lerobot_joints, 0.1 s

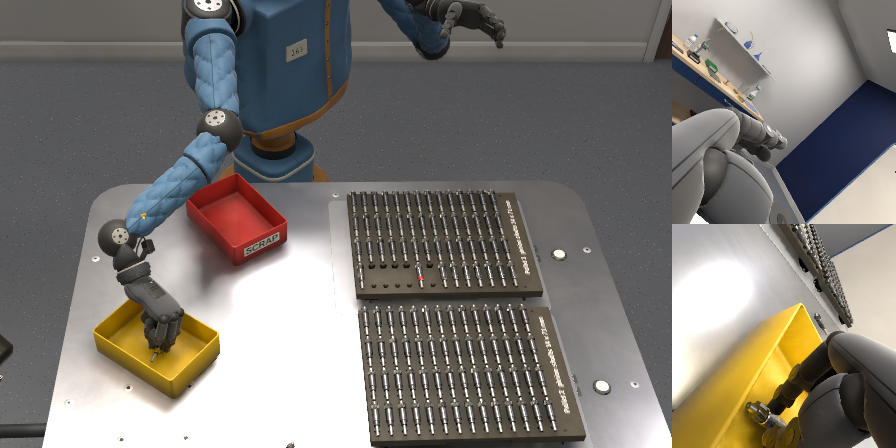R joints 82 32 107 56 143 72 55, 457 -767 23, 18 -35 -92, 97 22 11, 3, tips 16 30 124, 24 55 126, 6 44 68, -13 41 60. L joints 40 20 -31 139 -6 -74 118, 516 91 362, 66 -75 -2, -75 -65 -12, 96, tips 17 13 122, 29 -106 124, 6 -107 125, -18 -107 121. Torso joints 396. Camera 1407 -1407 1411, -46 56 -69, 75 67 4
{"right_j1.pos": 81.7, "right_j2.pos": 32.4, "right_j3.pos": 107.4, "right_j4.pos": 56.5, "right_j5.pos": 142.9, "right_j6.pos": 72.1, "right_j7.pos": 55.2, "right_grip.pos": 3, "right_thumb_x.pos": 16.5, "right_thumb_y.pos": 30.3, "right_thumb_z.pos": 124.0, "right_index_x.pos": 24.2, "right_index_y.pos": 55.5, "right_index_z.pos": 125.7, "right_middle_x.pos": 5.6, "right_middle_y.pos": 43.9, "right_middle_z.pos": 68.0, "right_ring_x.pos": -13.3, "right_ring_y.pos": 41.0, "right_ring_z.pos": 60.4, "left_j1.pos": 39.9, "left_j2.pos": 20.2, "left_j3.pos": -30.7, "left_j4.pos": 138.8, "left_j5.pos": -5.6, "left_j6.pos": -73.8, "left_j7.pos": 117.7, "left_grip.pos": 100, "left_thumb_x.pos": 16.8, "left_thumb_y.pos": 12.6, "left_thumb_z.pos": 122.0, "left_index_x.pos": 29.1, "left_index_y.pos": -105.9, "left_index_z.pos": 123.5, "left_middle_x.pos": 5.6, "left_middle_y.pos": -106.9, "left_middle_z.pos": 124.6, "left_ring_x.pos": -18.0, "left_ring_y.pos": -107.0, "left_ring_z.pos": 121.0, "t1.pos": 396.4}

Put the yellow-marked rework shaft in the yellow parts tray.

{"right_j1.pos": 81.7, "right_j2.pos": 32.4, "right_j3.pos": 107.3, "right_j4.pos": 56.6, "right_j5.pos": 142.9, "right_j6.pos": 72.2, "right_j7.pos": 55.2, "right_grip.pos": 3, "right_thumb_x.pos": 16.5, "right_thumb_y.pos": 29.4, "right_thumb_z.pos": 124.0, "right_index_x.pos": 24.2, "right_index_y.pos": 55.5, "right_index_z.pos": 125.7, "right_middle_x.pos": 5.6, "right_middle_y.pos": 43.9, "right_middle_z.pos": 68.1, "right_ring_x.pos": -13.4, "right_ring_y.pos": 41.0, "right_ring_z.pos": 60.5, "left_j1.pos": 39.9, "left_j2.pos": 20.2, "left_j3.pos": -30.7, "left_j4.pos": 138.8, "left_j5.pos": -5.6, "left_j6.pos": -73.8, "left_j7.pos": 117.7, "left_grip.pos": 100, "left_thumb_x.pos": 16.8, "left_thumb_y.pos": 12.6, "left_thumb_z.pos": 122.0, "left_index_x.pos": 29.1, "left_index_y.pos": -105.9, "left_index_z.pos": 123.5, "left_middle_x.pos": 5.6, "left_middle_y.pos": -106.9, "left_middle_z.pos": 124.6, "left_ring_x.pos": -18.0, "left_ring_y.pos": -107.0, "left_ring_z.pos": 121.0, "t1.pos": 396.4}
